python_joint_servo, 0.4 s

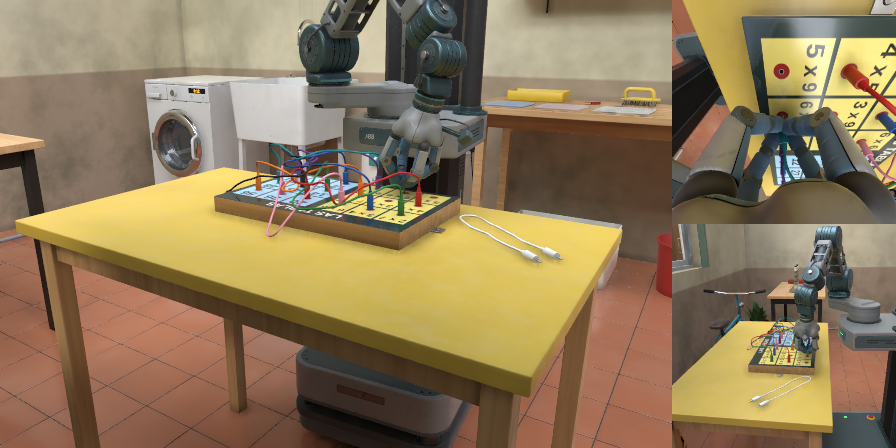R joints 55 -118 36 106 9 53 109, 330 134 61, -3 -28 -96, 63 -75 19, 10, tips 0 -12 153, 8 0 151, 0 17 156, -18 0 156. Torso joints 573. Base. Camera 1447 556 349, -84 -44 -31, -46 89 -1
arm.servo_j([0.952, -2.063, 0.628, 1.851, 0.154, 0.922, 1.897])
arm.gripper.move(0.010)
arm.move_thumb(0.000, -0.012, 0.153)
arm.move_index(0.008, 0.000, 0.151)
arm.move_middle(0.000, 0.017, 0.156)
arm.move_ring(-0.018, 0.000, 0.156)
torso.move(0.573)
base.move(0.000, 0.000, 0.000)

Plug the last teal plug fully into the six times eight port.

arm.servo_j([0.999, -2.084, 0.587, 1.897, 0.114, 0.841, 1.904])
arm.gripper.move(0.000)
arm.move_thumb(0.000, -0.010, 0.153)
arm.move_index(0.003, 0.000, 0.149)
arm.move_middle(0.000, 0.003, 0.148)
arm.move_ring(-0.002, 0.000, 0.147)
base.move(0.000, 0.000, 0.001)
